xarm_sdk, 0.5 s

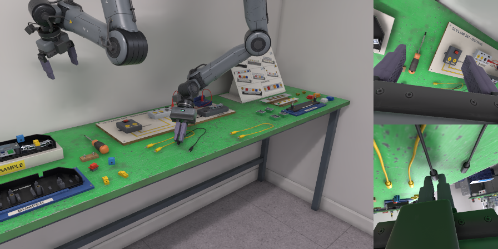R 37 -8 834, -52 42 -75, -63 -77 0, 10. L 216 367 1098, 36 -19 -91, 45 -82 35, 94. Base. Camera -950 412 1320, 84 -39 -37, -41 -91 2
right.set_servo_cartesian([36.9, -8.0, 834.2, 179.7, 41.7, -39.4])
right.set_gripper_position(95)
left.set_servo_cartesian([216.0, 367.1, 1098.4, 159.2, -12.1, 33.2])
left.set_gripper_position(850)
base.move(0.0, 0.0, 0.0)

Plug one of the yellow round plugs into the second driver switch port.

right.set_servo_cartesian([85.0, 11.7, 834.9, 180.2, 41.9, -65.1])
right.set_gripper_position(0)
left.set_servo_cartesian([215.9, 366.6, 1098.3, 159.2, -12.0, 33.2])
